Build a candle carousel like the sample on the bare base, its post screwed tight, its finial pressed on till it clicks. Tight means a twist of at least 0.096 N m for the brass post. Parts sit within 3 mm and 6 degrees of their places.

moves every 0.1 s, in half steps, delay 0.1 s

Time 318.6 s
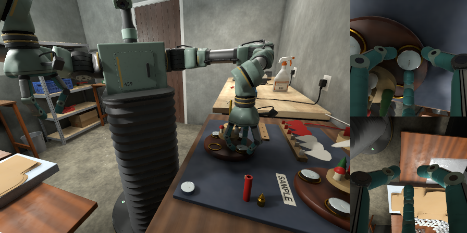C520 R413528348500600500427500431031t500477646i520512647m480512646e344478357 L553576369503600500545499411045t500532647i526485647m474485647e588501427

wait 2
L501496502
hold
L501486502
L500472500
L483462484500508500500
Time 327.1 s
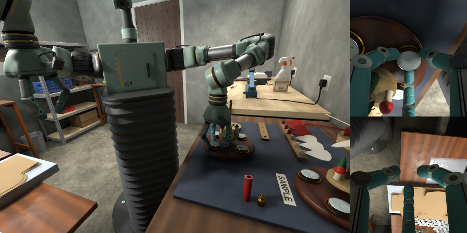C520 R413528348500600500427500431031t500477646i520512647m480512646e344478357 L531575377496600499411496455036t500527646i522487647m478488647e585496421

Lt500504500i505497500m495497500
hold
Lm497498500
hold
hold
L498496501
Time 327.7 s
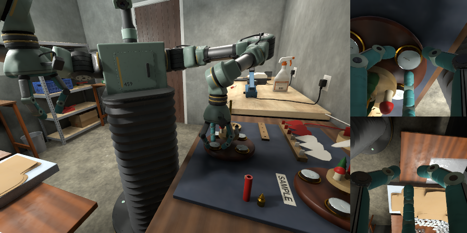C520 R413528348500600500427500431031t500477646i520512647m480512646e344478357 L531575377496600499411496455047t500532646i528484647m472484647e585496421

hold
L498486501t500492500i495502500m505502500
L501470502t500490500
L501452484t500496500i495502500m505503500
L502436454t500496500i496503500m505503500
L504436413500492500500t500501500i498502500m502501500e470458452
L511444377501478497500t500496499i496503498m504503498
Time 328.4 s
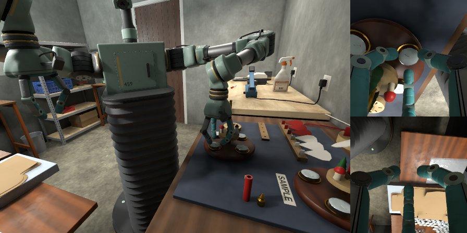C520 R413528348500600500427500431031t500477646i520512647m480512646e344478357 L531569374496600499411496455035t500524646i522487647m478487647e584492420

L517458352501454497500t500499500i497501500m502501500
L521472338503428496500t500497500i496502499m504502499
L521482338503416496500t500496499i494503498m506504498
L522488345502420495500t500501500i501500500m499500500
L521496365500440496500t500501501i502499501m498499501
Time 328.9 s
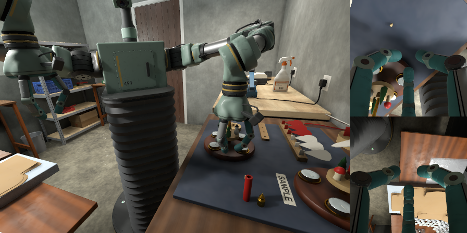C520 R413528348500600500427500431031t500477646i520512647m480512646e344478357 L535561344498600500431499428024t500520646i517490646m483490646e572488403

L517506398498464496500t500502501
L513510436m499499501
hold
L505502491
hold
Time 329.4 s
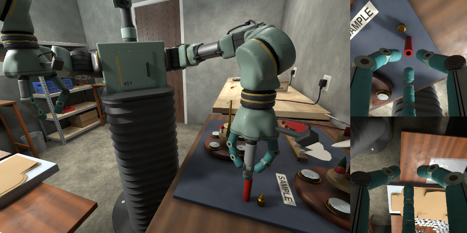C520 R413528348500600500427500431031t500477646i520512647m480512646e344477357 L538562324500600500453500412028t500522647i519489646m481489647e560490390

hold
hold
L501516502
L501532502
L501544502
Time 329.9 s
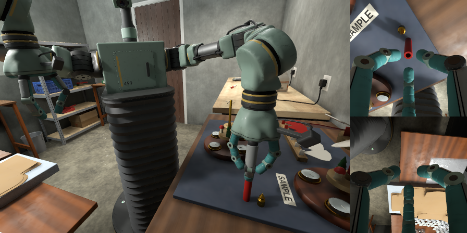C520 R413528348500600500427500431031t500477646i520512647m480512646e344477357 L538562323500600500453500412028t500522647i519489646m481489647e560491390

L501542502
L501528502
hold
hold
Lt500496500i497502500m504502500
